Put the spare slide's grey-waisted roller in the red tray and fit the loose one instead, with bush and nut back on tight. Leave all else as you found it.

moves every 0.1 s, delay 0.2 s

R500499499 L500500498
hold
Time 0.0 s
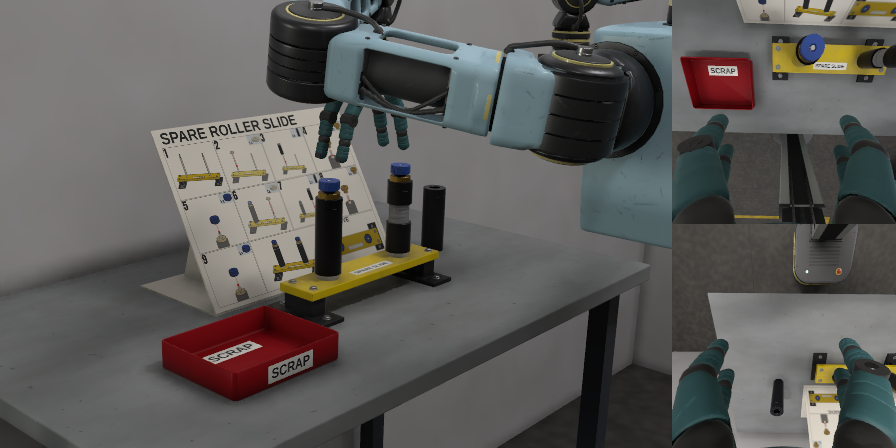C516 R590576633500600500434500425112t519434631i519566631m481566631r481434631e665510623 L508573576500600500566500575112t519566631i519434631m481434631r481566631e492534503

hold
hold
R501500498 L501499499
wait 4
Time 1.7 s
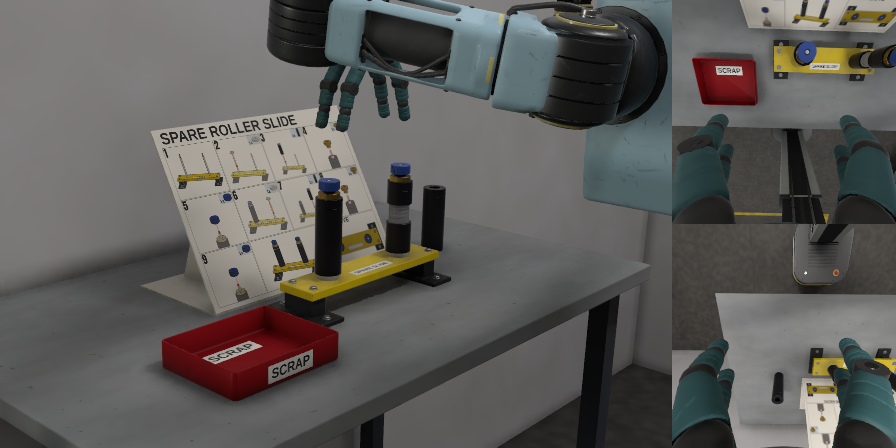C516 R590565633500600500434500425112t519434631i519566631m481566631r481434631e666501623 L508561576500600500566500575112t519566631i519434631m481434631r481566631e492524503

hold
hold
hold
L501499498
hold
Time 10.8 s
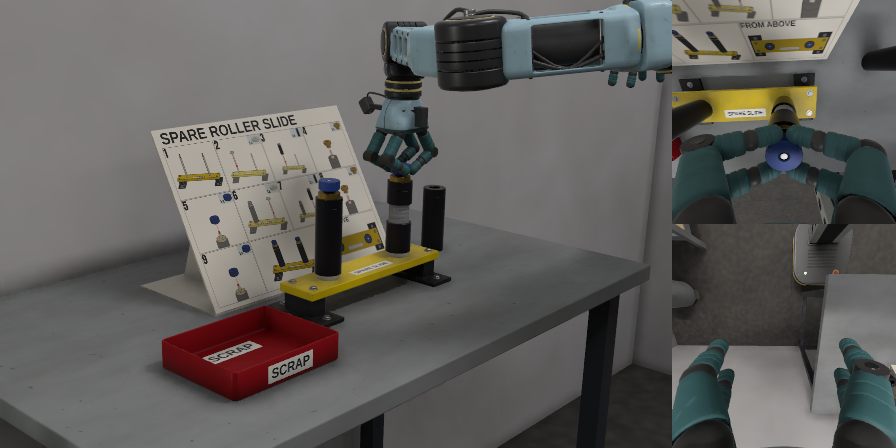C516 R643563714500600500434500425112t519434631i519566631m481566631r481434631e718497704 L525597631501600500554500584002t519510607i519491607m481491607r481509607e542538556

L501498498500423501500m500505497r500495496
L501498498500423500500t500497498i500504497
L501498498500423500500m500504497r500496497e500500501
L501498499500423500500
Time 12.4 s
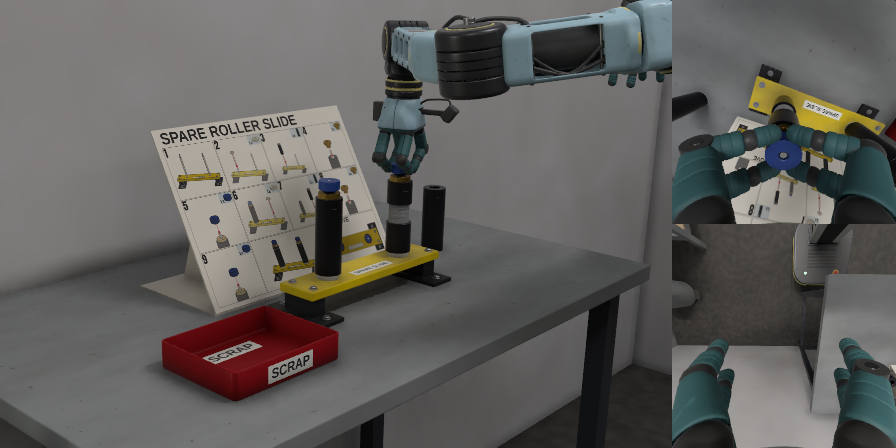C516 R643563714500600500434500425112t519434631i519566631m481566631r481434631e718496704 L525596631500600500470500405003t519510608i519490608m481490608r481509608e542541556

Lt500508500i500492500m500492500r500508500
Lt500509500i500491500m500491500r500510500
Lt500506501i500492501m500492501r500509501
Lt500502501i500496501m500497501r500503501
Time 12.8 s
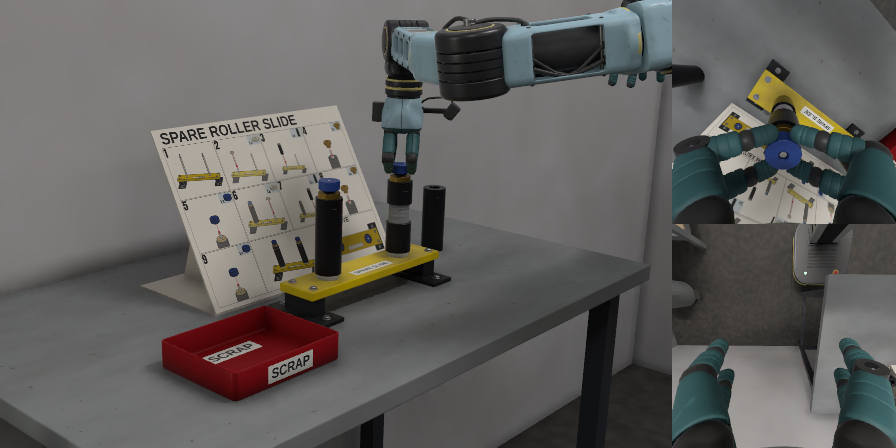C516 R643563714500600500434500425112t519434631i519566631m481566631r481434631e718496704 L525596631500600500490500401015t519516608i519485608m481484608r481515608e542541556

Li500500501m500500501
Lt500499500i500501500
L501499499500514500500m500501500r500499500
L501499499500538500500
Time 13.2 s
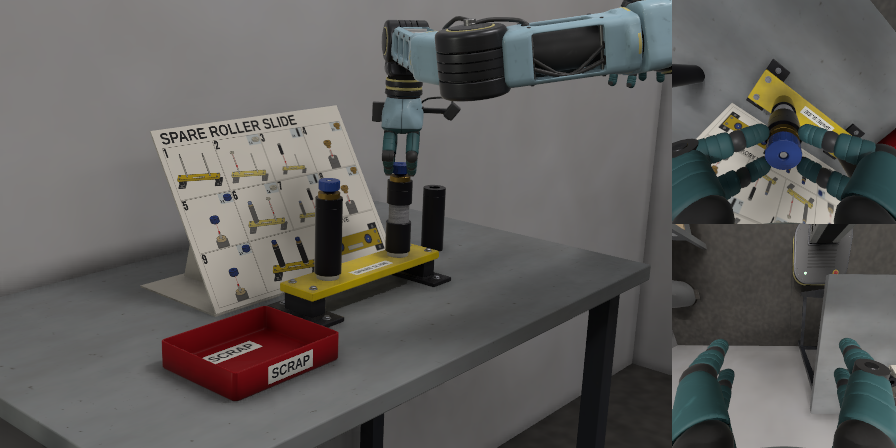C516 R643563714500600500434500425112t519434631i519566631m481566631r481434631e718496704 L525596631500600500490500401023t519520609i519480609m481480609r481520609e542541556

L501499499500560500500e499494501
L501500499500572500500
L500499499500576500500
L500499499500578500500
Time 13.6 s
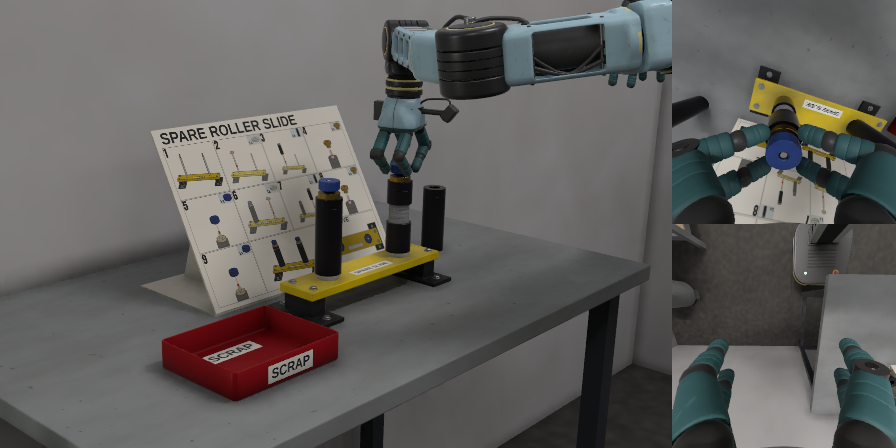C516 R643563714500600500434500425112t519434631i519566631m481566631r481434631e718496704 L525596631500600500449500414022t519519609i519480609m481480609r481519609e542541556

L501499499500578500500
L501500499500579500500
L501500499500578501500
L501500499500578501500
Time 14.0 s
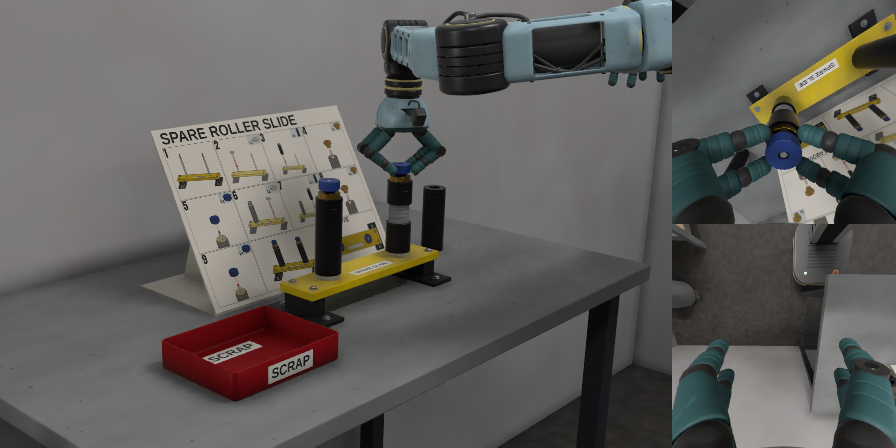C516 R643563714500600500434500425112t519434631i519566631m481566631r481434631e718496704 L525596631500600500401500486022t519519609i519480609m481480609r481519609e542539556

L501499499500578501500
L501499499500579500500
L501499499500579500500
L501499499500578500500e499495502
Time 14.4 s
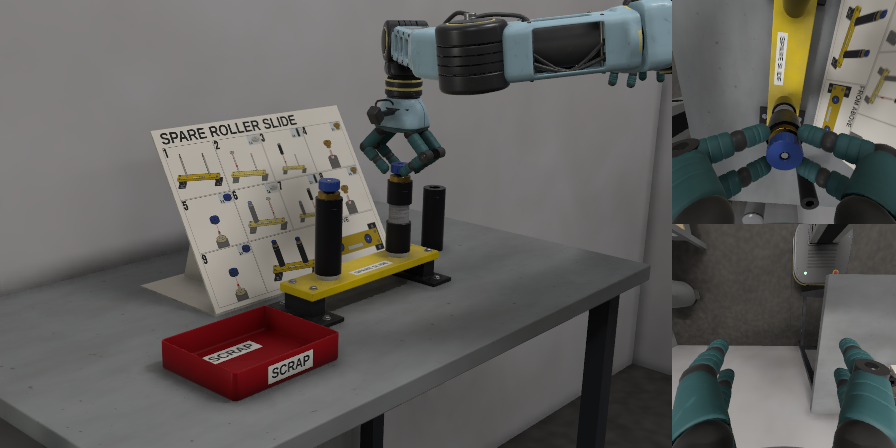C516 R643563714500600500434500425112t519434631i519566631m481566631r481434631e718496704 L525596631500600500427500569022t519519609i519480609m481480609r481519609e542539556

L500499499500578501500
L500499499500578501500
L500499499500578500500
L501500499500578500500
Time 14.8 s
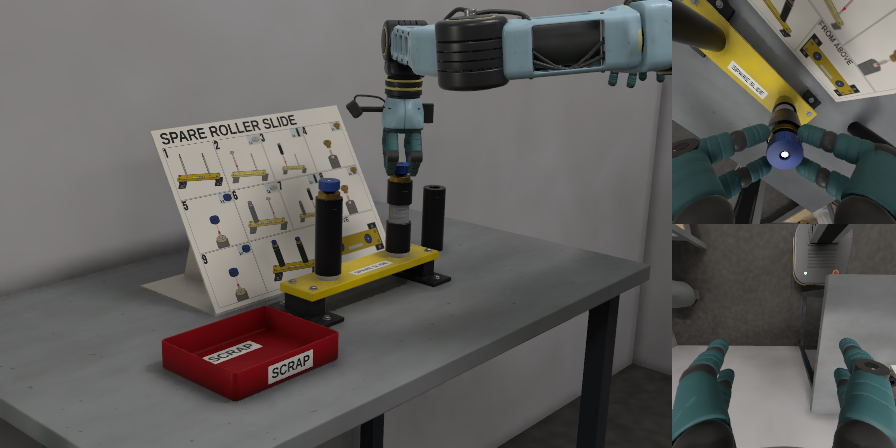C516 R643563714500600500434500425112t519434631i519566631m481566631r481434631e718497704 L525596631500600500509500600022t519519609i519480609m481480609r481519609e542538556

L501500499500578500500
L501500499500579500500
L501499499500579500500
L501499499500578500500
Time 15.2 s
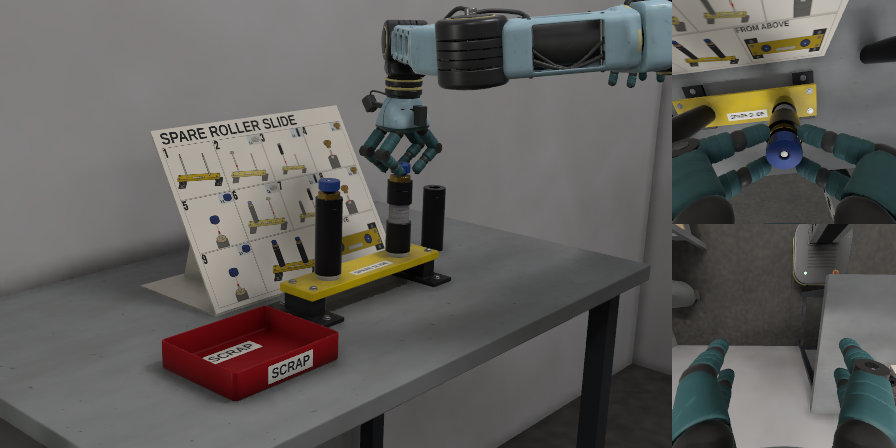C516 R643563714500600500434500425112t519434631i519566631m481566631r481434631e718497703 L525596631500600500583500556022t519519609i519480609m481480609r481519609e542538556

L501499499500566500500t500495500i500505500m500505500r500495500
L501500499500544500500
L500500499500522500500t500495500i500505500m500505500r500495500
Lt500495500i500505500m500505500r500495500
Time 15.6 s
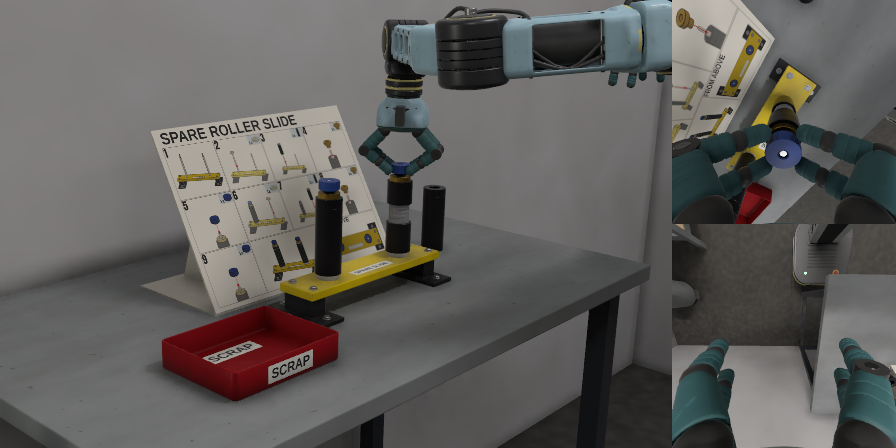C516 R643563714500600500434500425112t519434631i519566631m481566631r481434631e718497703 L525596631500600500597500475018t519517609i519482609m481482609r481517609e542538556

Lt500496500i500505500m500505500r500495500
L501499499500501500500t500500499i500501499m500501499r500499499
Lt500499498i500503497m500503497r500498497
Lt500497497i500506495m500505495r500495496
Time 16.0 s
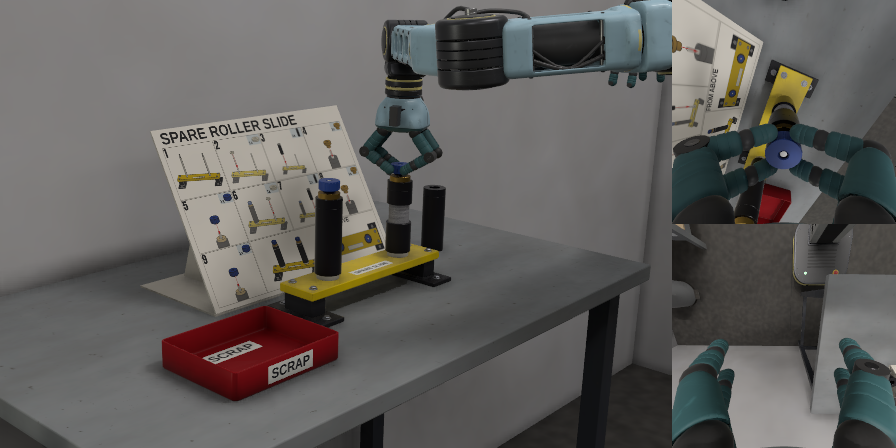C516 R643563714500600500434500425112t519434631i519566631m481566631r481434631e718497703 L525596631500600500593500464009t519512609i519487610m481487610r481512609e542538556

L501499499500496500500e500497500
L501499499500475500500t500496498m500505497e500497500
L501498499501451500500
L501498499501432500500t500496498i500505497
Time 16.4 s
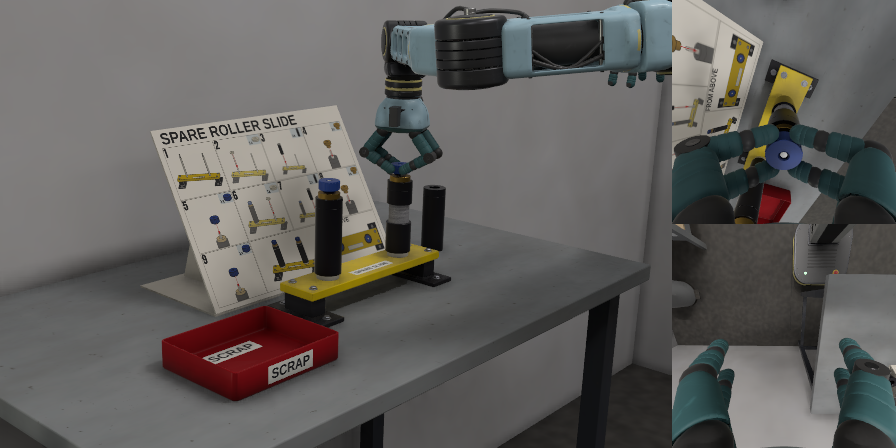C516 R643563714500600500434500425112t519434631i519566631m481566631r481434631e718497703 L525596631500600500594500466008t519512608i519488608m481489607r481511608e542538556

L501498499501424500500i500506496m500506497r500495497
L501498499500422500500t500496497i500507495m500506496r500494496
L501498499500422500500m500507495
L501498499500422500500m500506496
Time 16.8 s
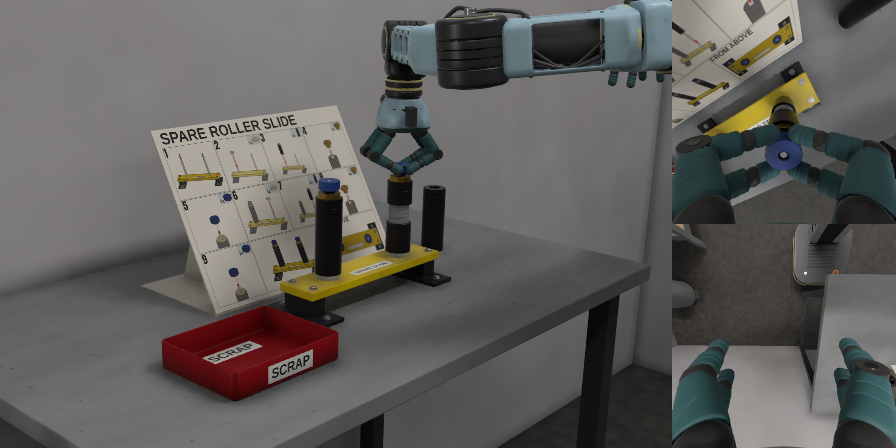C516 R643563714500600500434500425112t519434631i519566631m481566631r481434631e718497704 L525596631500600500592500538006t519511608i519489608m481490607r481510607e542538556

L501498499500422500500t500496497e500499501
L501498499500421500500
L501498499500421500500
L500498498500421500500
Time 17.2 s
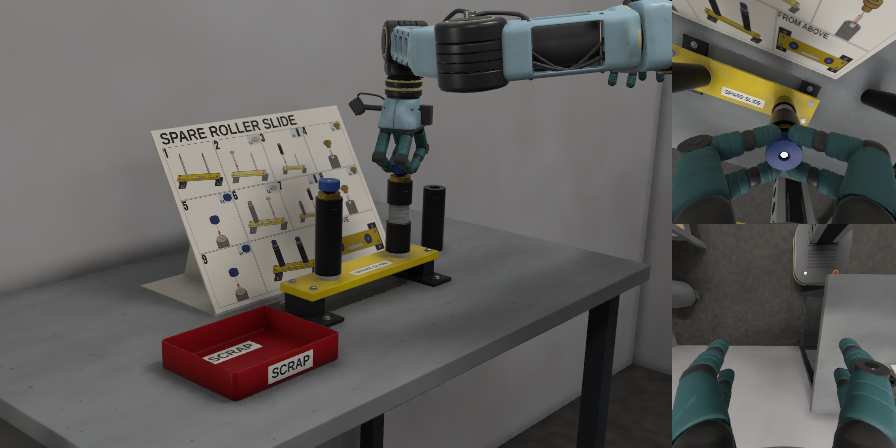C516 R643563714500600500434500425112t519434631i519566631m481566631r481434631e718496704 L525596631500600500517500599005t519511607i519490607m481491607r481510607e542538556

L500498498500422500500
L500498498500422500500
L500498498500422500500
L500498498500421500500e500500500
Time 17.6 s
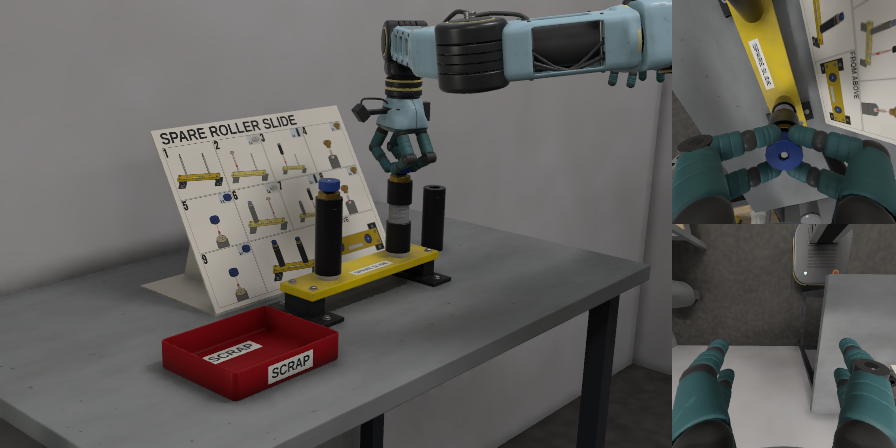C516 R643563714500600500434500425112t519434631i519566631m481566631r481434631e718496704 L525596631500600500434500575005t519511607i519490607m481491607r481510607e542539556

L501498498500421500500
L501498498500421500500
L501498498500422500500
L501498498500422500500
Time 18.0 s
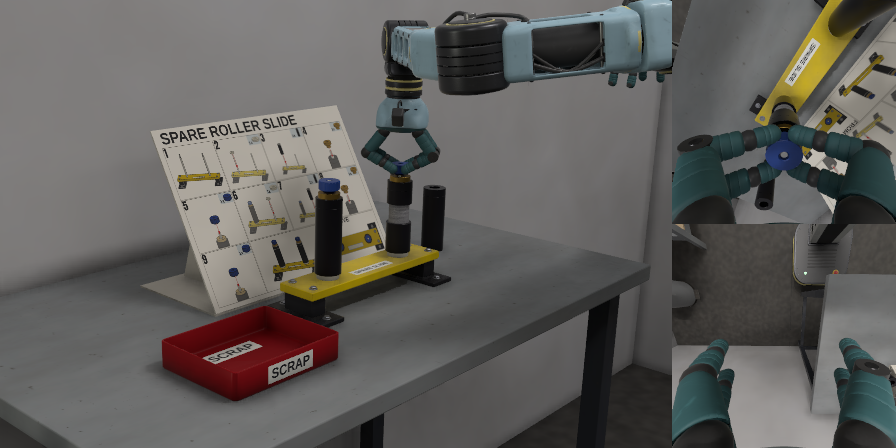C516 R643563714500600500434500425112t519434631i519566631m481566631r481434631e718497704 L525596631500600500400500505005t519511607i519490607m481491607r481510607e542539556

L501498498500422500500
L501498498501421500500e500500501
L501498498501425500500
L501498498501444500500t500499499i500503497m500502498r500498497
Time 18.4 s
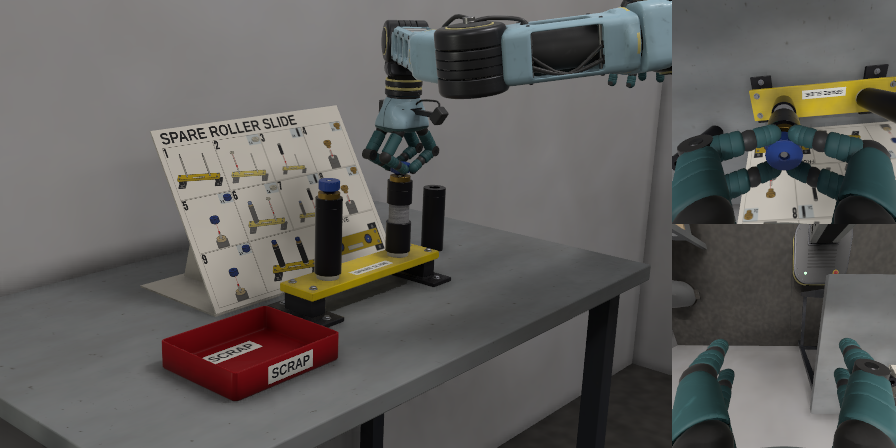C516 R643563714500600500434500425112t519434631i519566631m481566631r481434631e718497704 L525596631500600500433500425005t519511607i519490607m481491607r481510607e542540556

L501498498500467499500t500504501i500496500m500496501r500504500
Lt500508502i500492502m500491502r500509502
Lt500508502i500492502m500491502r500509502
Li500493501m500492501r500508501
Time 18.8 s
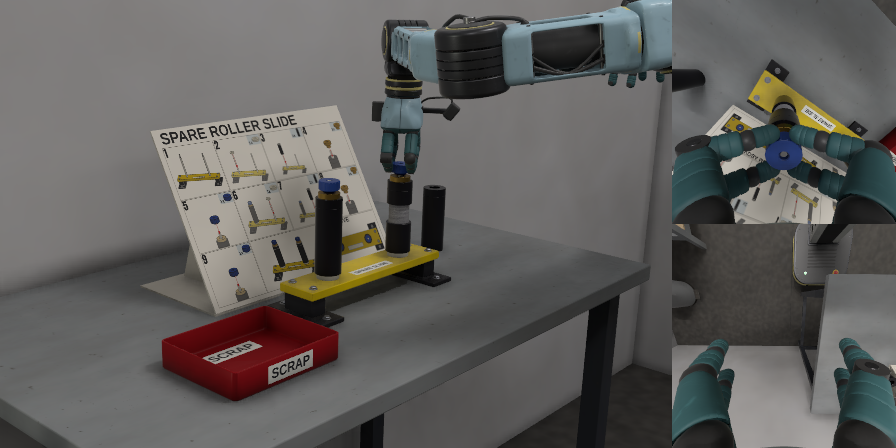C516 R643563714500600500434500425112t519434631i519566631m481566631r481434631e718496704 L525596631500600500487500401009t519513608i519488608m481488608r481511607e542540556

Lt500502500i500496500r500503500
Li500499500m500499500r500501500
hold
L501500499500513501500
L501499499500537501500
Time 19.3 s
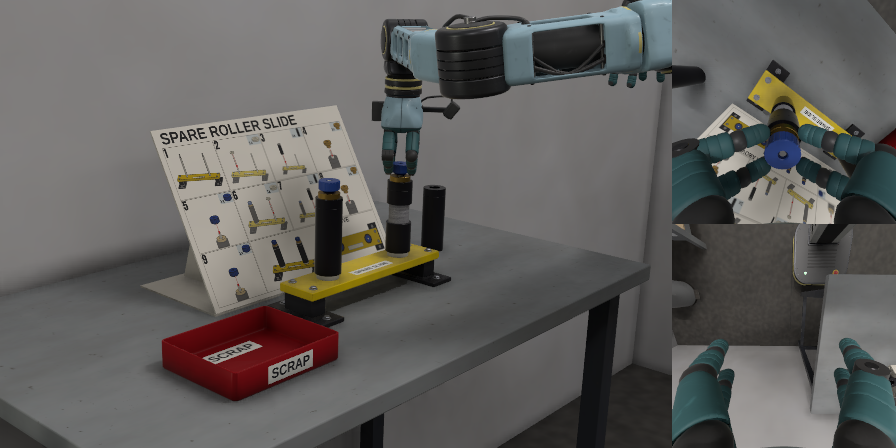C516 R643563714500600500434500425112t519434631i519566631m481566631r481434631e718496704 L525596631501600500489500401023t519520609i519480609m481480609r481519609e542540556

L501499499500559501500
L501499499500572500500
L501500499500577500500
L501500499500578500500
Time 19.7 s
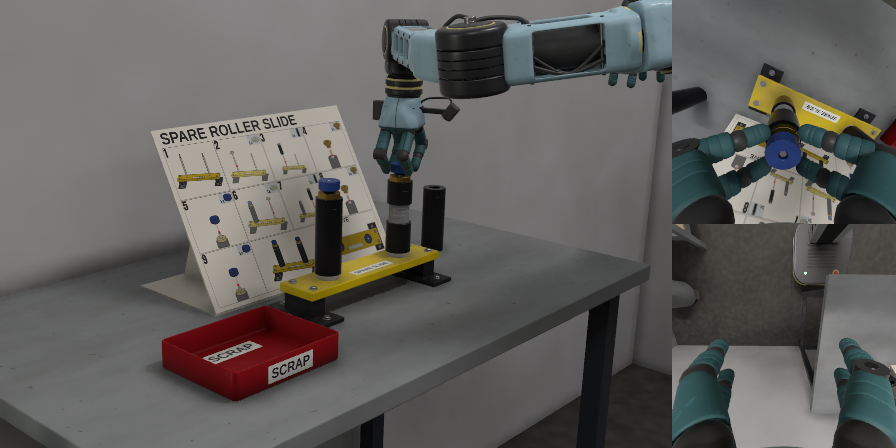C516 R643563714500600500434500425112t519434631i519566631m481566631r481434631e718496704 L525596631500600500458500409023t519520609i519481609m481480609r481519609e542540556

L500500499500578500500
L500499499500578501500e499495502
L501499499500579501500
L501499499500579501500
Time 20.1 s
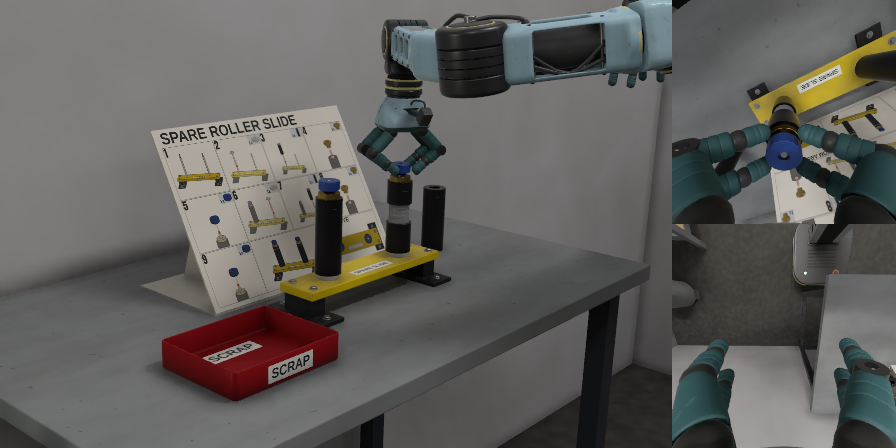C516 R643563714500600500434500425112t519434631i519566631m481566631r481434631e718496704 L525596631500600500403500475023t519520609i519481609m481481609r481519609e542540556

L501499499500578500500
L501499499500578500500
L501499499500578500500
L501500499500578501500
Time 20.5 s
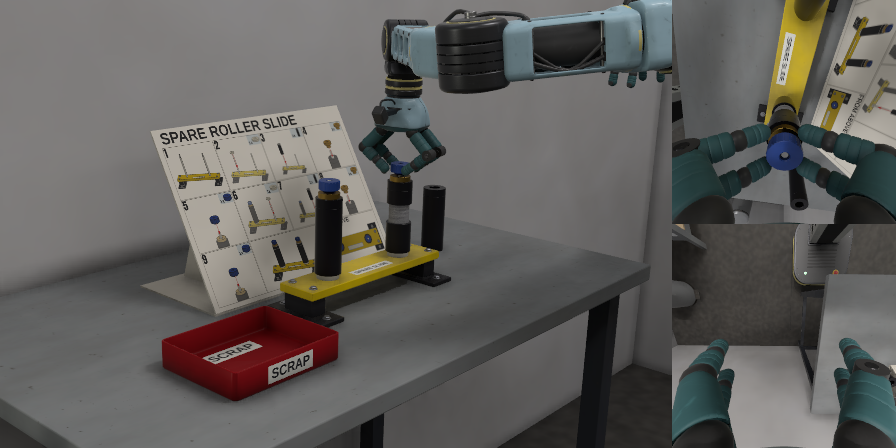C516 R643563714500600500434500425112t519434631i519566631m481566631r481434631e718496704 L525596631500600500420500560023t519520609i519481609m481481609r481519609e542539556

L501500499500578501500
L501500499500578501500
L501499499500579500500e499495502
L501499499500579500500
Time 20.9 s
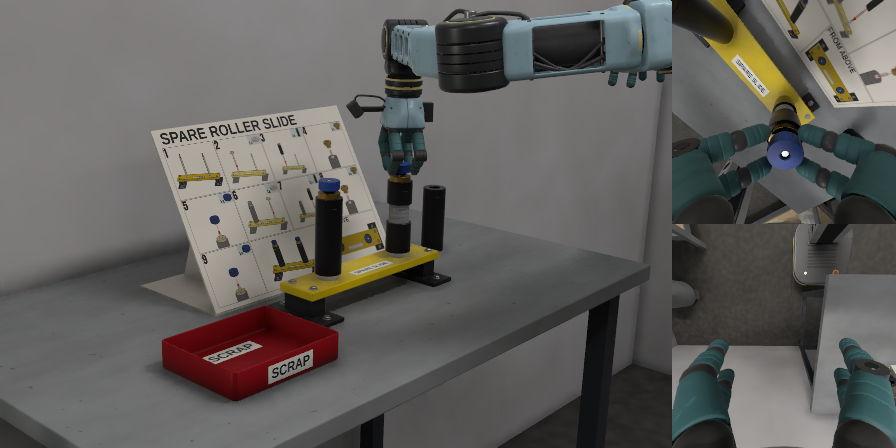C516 R643563714500600500434500425112t519434631i519566631m481566631r481434631e718496704 L525596631500600500497500600023t519520609i519481609m481481609r481519609e542539556

L500499499500579500500
L500499499500578500500
L500499499500578500500
L501499499500578500500
